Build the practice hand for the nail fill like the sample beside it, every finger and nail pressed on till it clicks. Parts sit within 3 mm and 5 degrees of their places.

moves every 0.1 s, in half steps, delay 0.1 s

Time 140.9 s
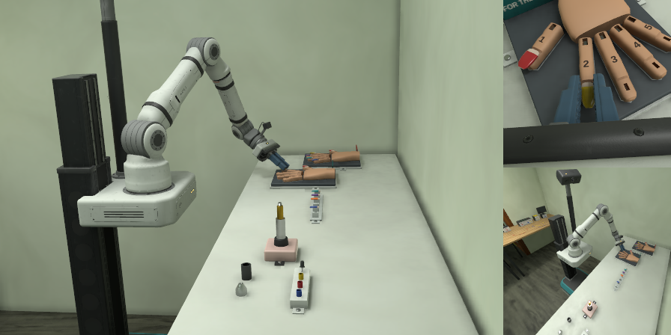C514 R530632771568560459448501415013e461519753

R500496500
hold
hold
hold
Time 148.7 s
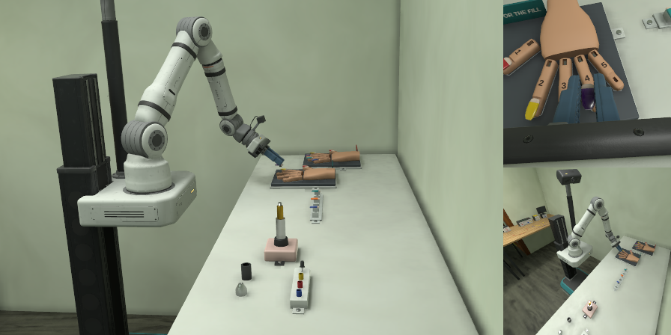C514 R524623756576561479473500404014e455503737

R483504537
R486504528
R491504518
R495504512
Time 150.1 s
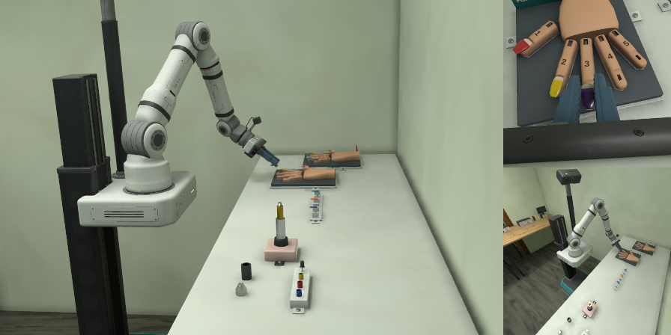C514 R523626763576561478473500404014e454506742

R513516496
R510514497
R506512498
R502508499
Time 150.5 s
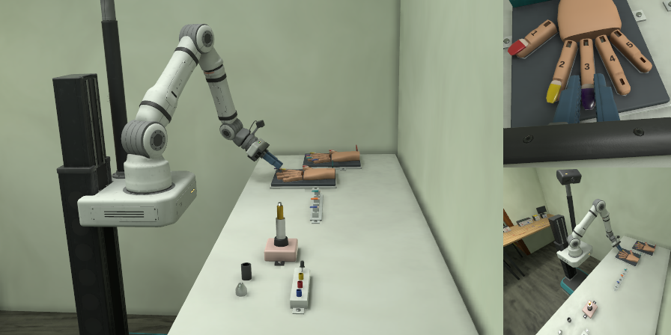C514 R525629762576561479473500404014e457508743

R500508500
R500508500
R502506499
R504506499
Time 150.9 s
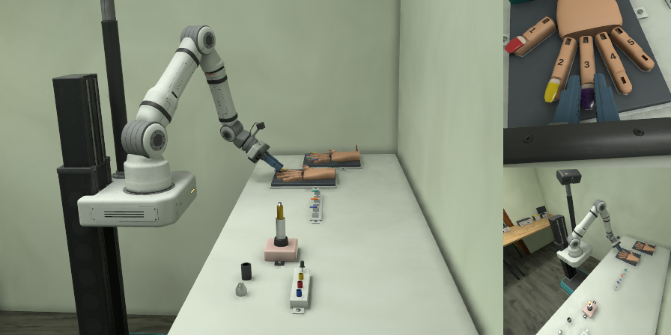C514 R525630762576561479473500404014e457509744

R502506499
R500508500
R498508501
R500508500
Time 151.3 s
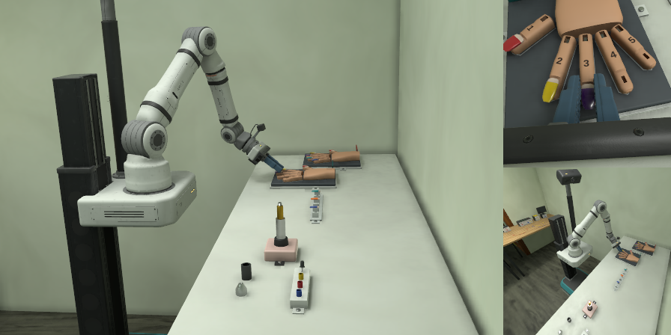C514 R525632762576561478473500404014e458511745

R500510500
R500514500
R500518500
R500520500
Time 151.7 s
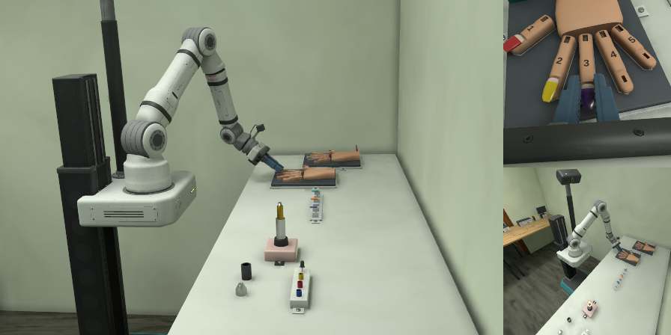C514 R525632762577560478473500404014e458511746

R500522500
R500524500
hold
R500526500
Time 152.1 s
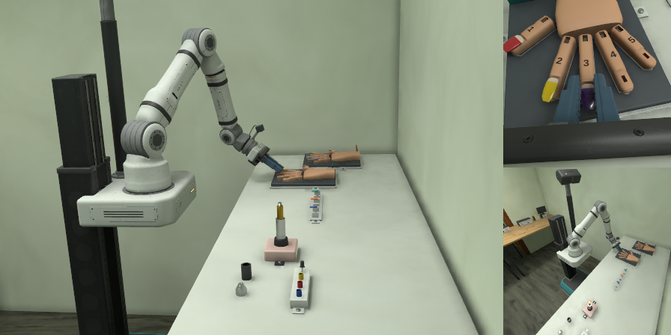C514 R525632762578559478473500404014e458512746

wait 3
R500522500
R500518500
R500514500
R500510500
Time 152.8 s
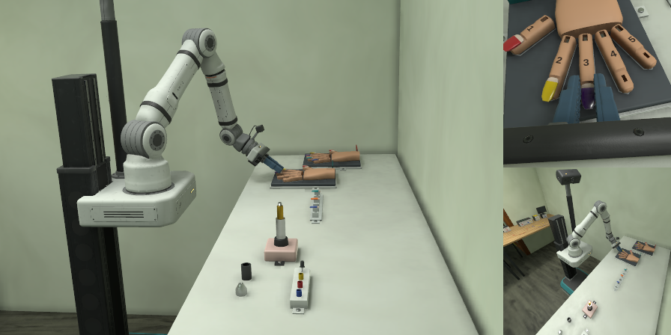C514 R525632762578559478473500404014e458512746

R500506500
R500502500
R500500500
R500498500
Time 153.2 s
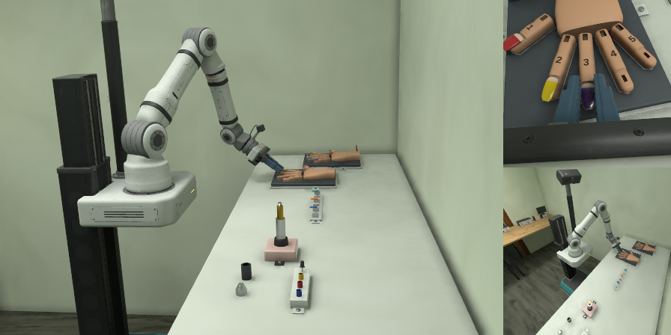C514 R525632762576561478473500404014e458511745

R500496500
hold
hold
R500496500502500499510
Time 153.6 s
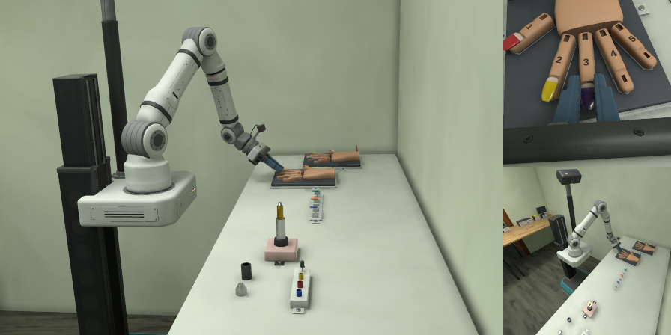C514 R525632762576561479473500404014e458511745

R500496500502500499507
hold
hold
hold
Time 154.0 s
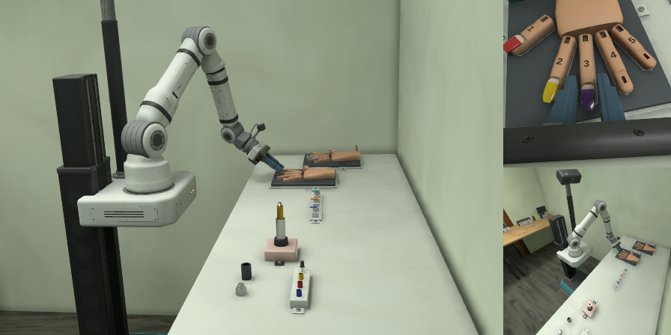C514 R525632762576561479473500404021e458510744

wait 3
R500492500
R499484498
R503474491
R508470479498498501503
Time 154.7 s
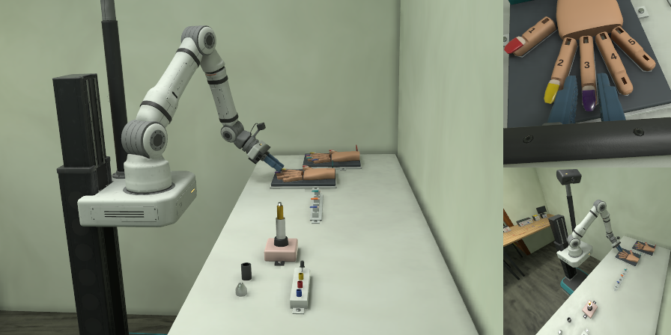C514 R525629762576561479473501404021e457508743

R517472463
R525478448500496500500
R532484431500496500500
R535490419500494500500
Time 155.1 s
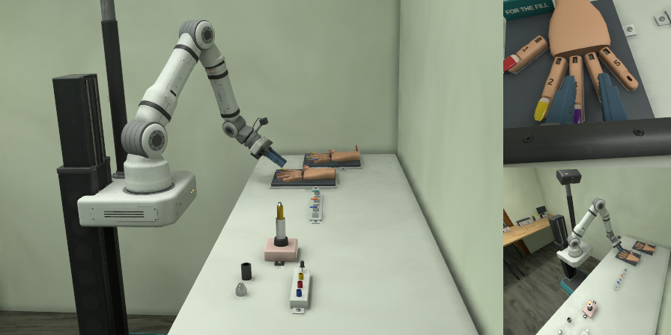C514 R529624754576561481475500403024e459503734

R540494411500494500500
R544498404499492498500
R546500401499492498500
R542502402500492500500
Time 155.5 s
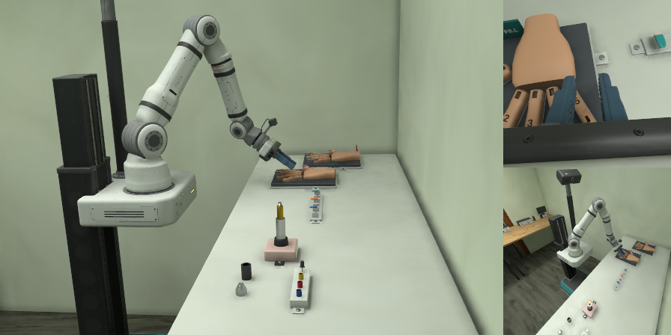C514 R538623735578561485480500402024e465501722

R539506412498494501500
R535508421498494501500
R531512433
R527512441500498500500
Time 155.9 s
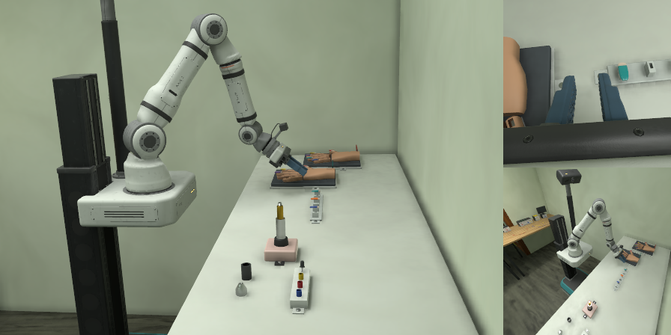C514 R545624719578562488485499401024e470501713

R521514453500498500500
R516514465
R510512478
R506508487
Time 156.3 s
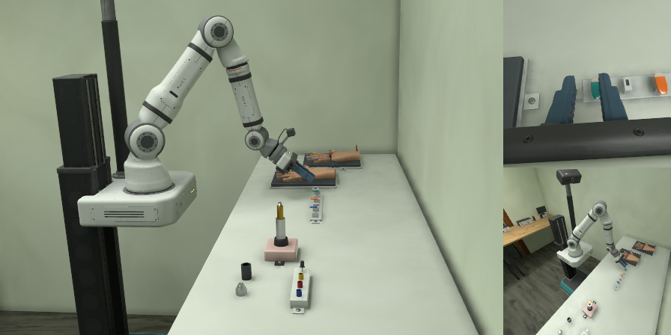C514 R550628709578562489486500401024e476503706

R502504493
hold
hold
hold
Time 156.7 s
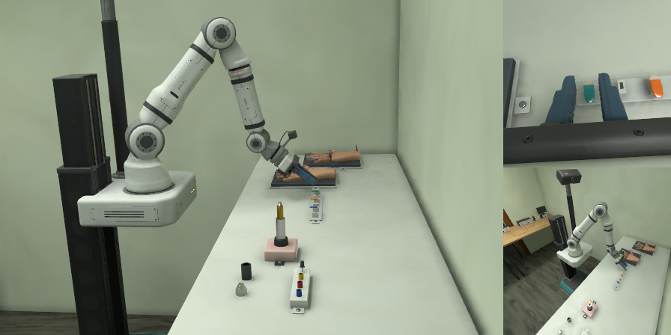C514 R550629707578562489486500401024e477504706

R504506499
R510514499
R512522498
R512524498
R510520499
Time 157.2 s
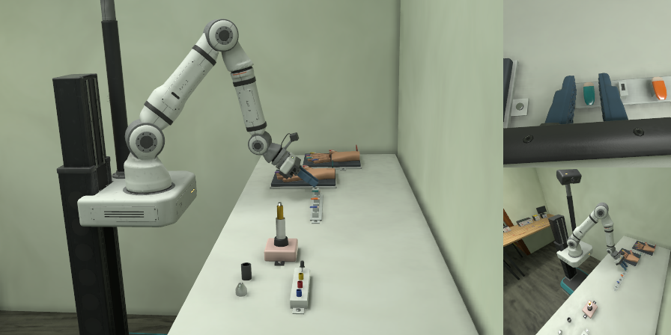C514 R552632707578562489486500401024e481507706

R508516498
R506510498
R504506499
hold
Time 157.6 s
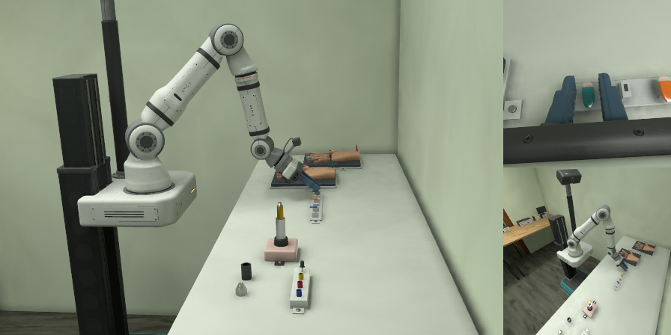C514 R554635707578562489486500401024e483509706

hold
R500500500500500500476
hold
hold
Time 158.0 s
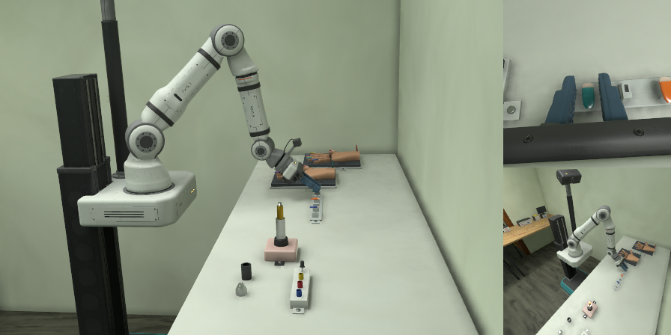C514 R554635707578562489486500401018e483509706

hold
hold
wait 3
R500490500
R500480500
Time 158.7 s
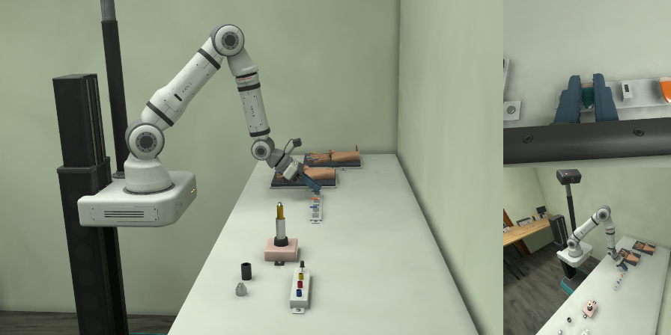C514 R554635707578562489486500401012e483509706

R497468503
R493462511
R482460523500498500500
R472462537500496500500
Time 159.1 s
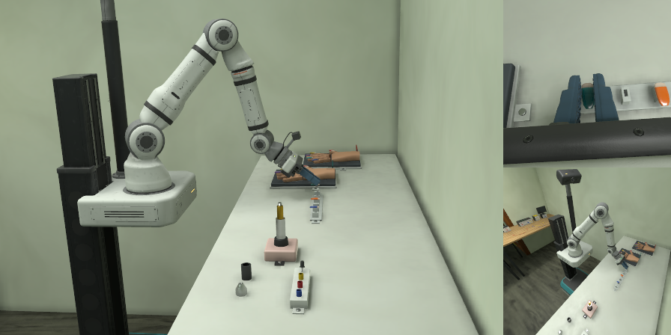C514 R552627709578562489487500401012e477503706

R460470553502494499500
R452478566502494499500
R445486577500492500500
R439492585500492500500
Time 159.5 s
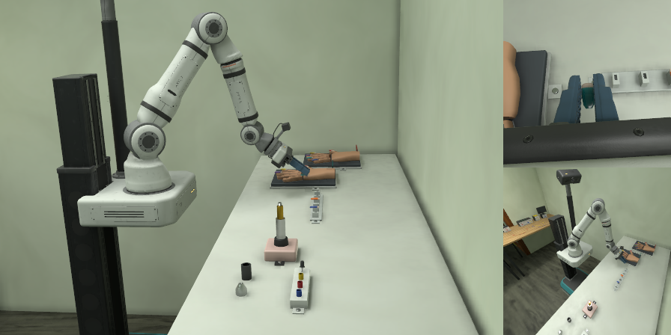C514 R543622722579561493491500400012e468499712

R437498586500492500500
R441500582500490500500
R445502575500492500500
R452504566500494500500
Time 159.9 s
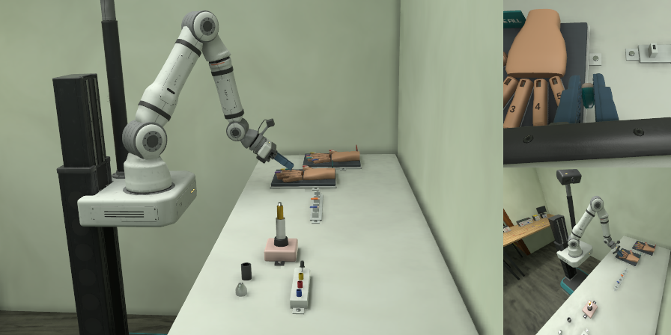C514 R530622738579561497497500400012e460498722

R458506558500494500500
R466506549
R472506537503496501500
R480506528
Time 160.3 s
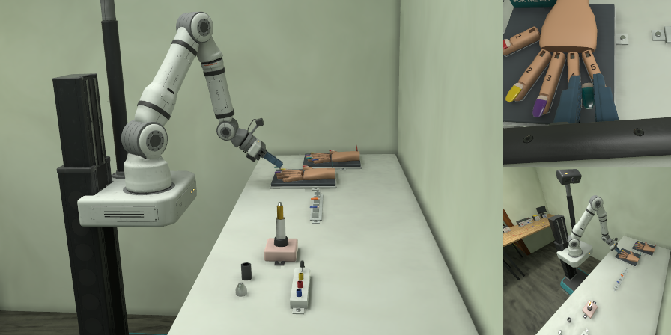C514 R523623749579561500500500400012e456499728

R487506519
R492504513
R496504508
hold
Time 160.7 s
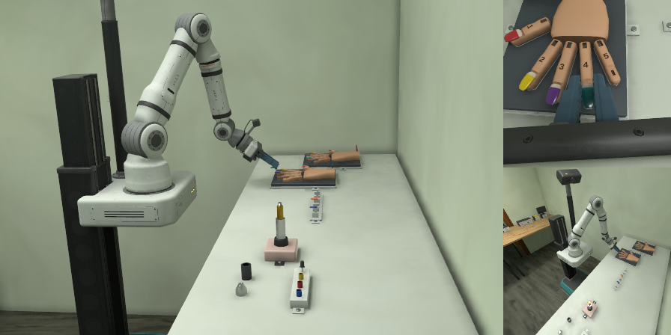C514 R521624752579562501500501400012e455500731

hold
hold
R498500501
hold
hold
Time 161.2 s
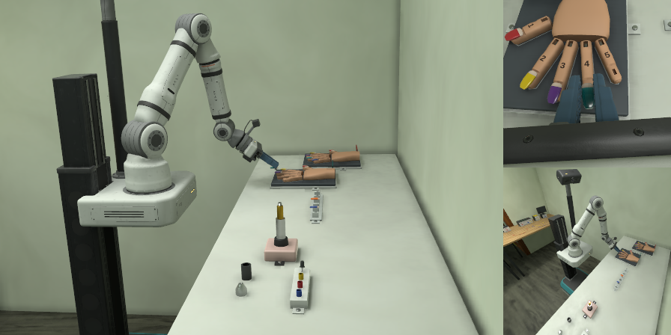C514 R521625752579562501500501400012e455500731

hold
R506502500
R513506500497502499500
R517512501
R515514501497502499500
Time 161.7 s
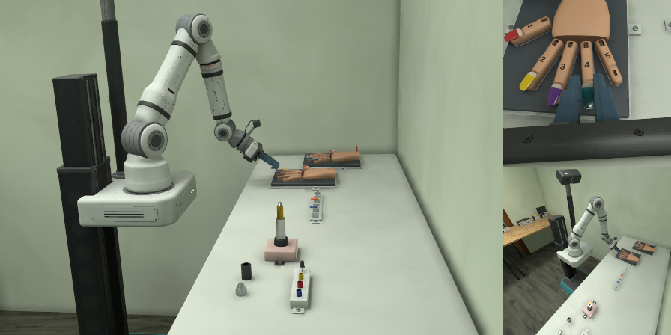C514 R522626752579561499500500400012e457501732

R513514500
R510514499500502500500
R506514498500502500500
R502510499
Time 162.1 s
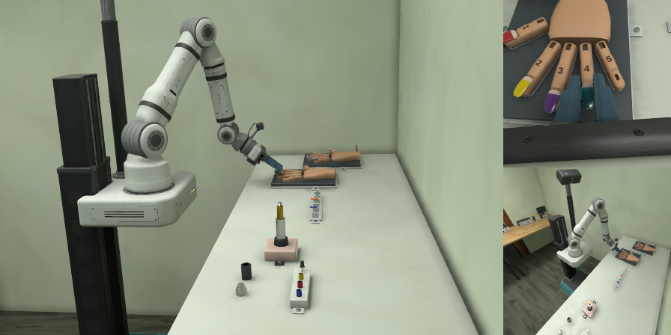C514 R525629752579561498498499400012e460504734

R501506502
R500506500
R502506499
R504506499
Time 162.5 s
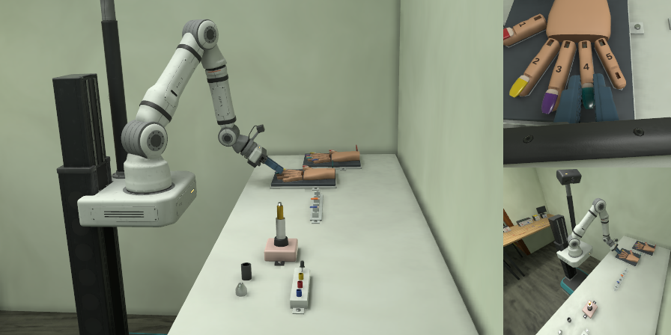C514 R525630752579561498498499400012e461505735

R502506499
R500508500
R498508501
R500508500
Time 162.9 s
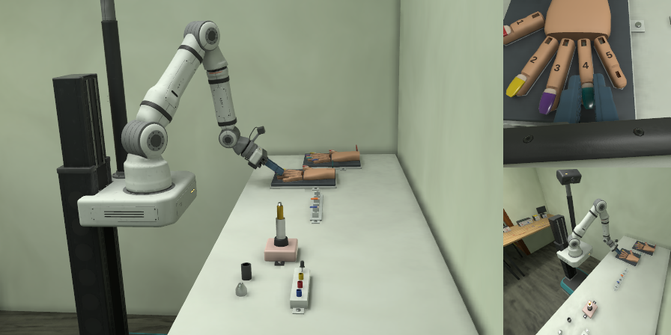C514 R525632752579561498498499400012e462506736

R500510500
R500514500
R500518500
R500520500
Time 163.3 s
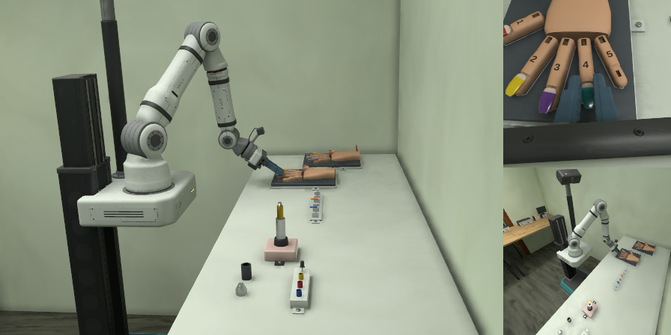C514 R525632752580559498498499400012e462507737

R500522500
hold
R500524500
hold
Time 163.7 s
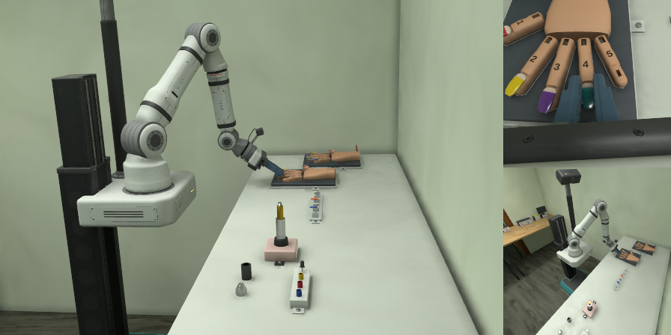C514 R525632752581558498498499400012e463508737

hold
R500522500
R500518500
R500514500
R500510500
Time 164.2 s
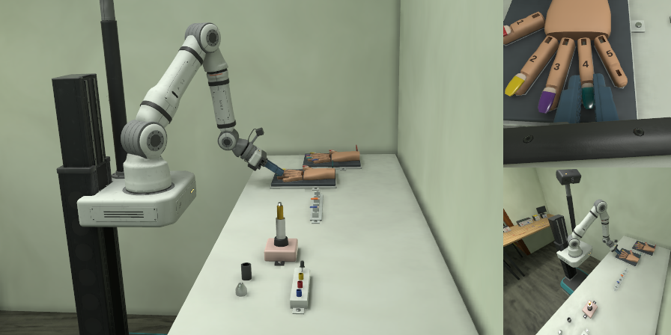C514 R525632752581559498498499400012e463507737

R500506500
R500502500
R500498500
R500496500
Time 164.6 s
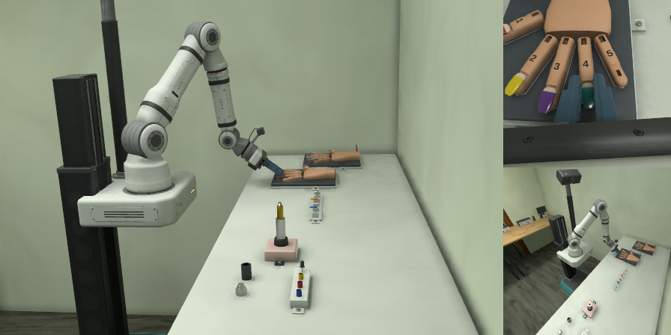C514 R525632752580561498498499400012e462506736

hold
R500494500
hold
hold
R500494500499500498510
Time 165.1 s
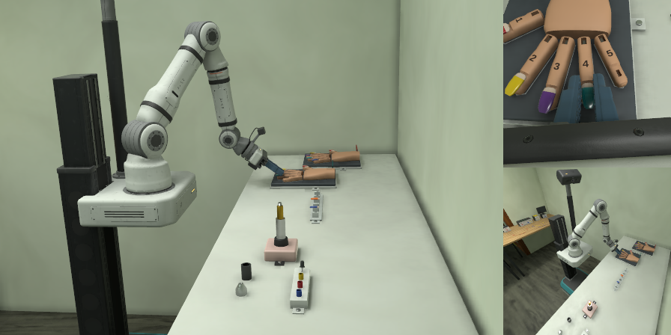C514 R525632752579561498498499400012e462506736

R500494500499500498507
hold
hold
hold
